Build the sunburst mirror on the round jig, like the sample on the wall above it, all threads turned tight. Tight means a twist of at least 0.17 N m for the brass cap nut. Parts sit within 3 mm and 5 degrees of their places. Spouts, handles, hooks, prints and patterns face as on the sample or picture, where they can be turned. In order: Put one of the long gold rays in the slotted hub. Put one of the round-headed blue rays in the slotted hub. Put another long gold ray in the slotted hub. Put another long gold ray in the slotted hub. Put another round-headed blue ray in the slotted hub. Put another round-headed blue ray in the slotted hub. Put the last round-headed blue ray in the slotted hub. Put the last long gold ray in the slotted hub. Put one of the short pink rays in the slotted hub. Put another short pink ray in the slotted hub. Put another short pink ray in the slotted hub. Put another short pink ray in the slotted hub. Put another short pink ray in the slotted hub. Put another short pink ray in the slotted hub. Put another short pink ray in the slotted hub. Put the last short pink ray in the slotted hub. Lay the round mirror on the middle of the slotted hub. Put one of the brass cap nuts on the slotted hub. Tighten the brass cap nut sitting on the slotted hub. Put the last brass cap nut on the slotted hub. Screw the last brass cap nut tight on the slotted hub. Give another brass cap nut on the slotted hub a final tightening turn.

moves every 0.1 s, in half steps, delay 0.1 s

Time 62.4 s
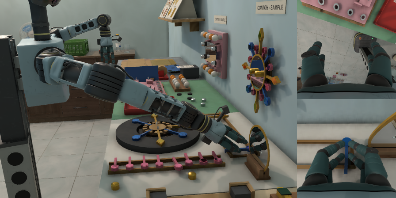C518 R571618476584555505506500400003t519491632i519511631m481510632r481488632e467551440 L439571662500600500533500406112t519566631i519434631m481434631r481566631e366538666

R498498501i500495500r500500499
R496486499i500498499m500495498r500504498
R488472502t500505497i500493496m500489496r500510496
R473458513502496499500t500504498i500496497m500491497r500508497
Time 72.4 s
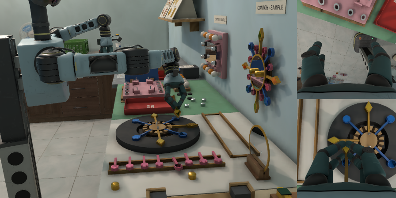C518 R518601536496583444400501509000t519491631i519504631m481509632r481489632e486545499 L439571662500600500533500406112t519566631i519434631m481434631r481566631e366538666

R369512458484624509500e503468457
R371530459480624517500e501474451
R374538461478624524500e502488441
R378538461478620530500
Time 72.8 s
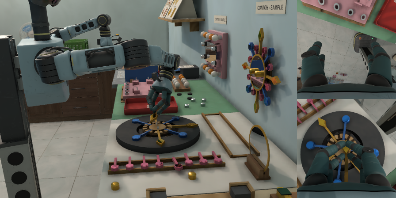C518 R494605529450575457435500576000t519491631i519504631m481509632r481489632e486540490 L439571662500600500533500406112t519566631i519434631m481434631r481566631e366538666

R390534464480612536500
R405530465484598536500t500502499
R426524471490580535500
R445518478493560530500
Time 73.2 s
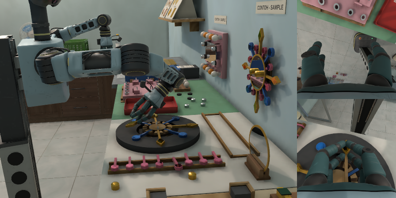C518 R479609525423561483478500598000t519491630i519504631m481509632r481489632e485544474 L439571662500600500533500406112t519566631i519434631m481434631r481566631e366539666

R466512486496538520500
hold
Ri500497498
R497500499500502500500
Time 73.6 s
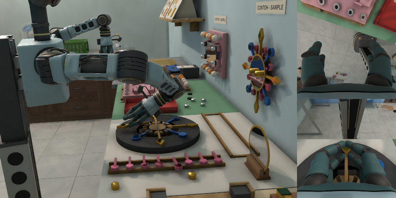C518 R475611524416554495495500600000t519491630i519504631m481509632r481489632e484547469 L439571662500600500533500406112t519566631i519434631m481434631r481566631e366538666

hold
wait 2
R496506499
R494514500
R494520500
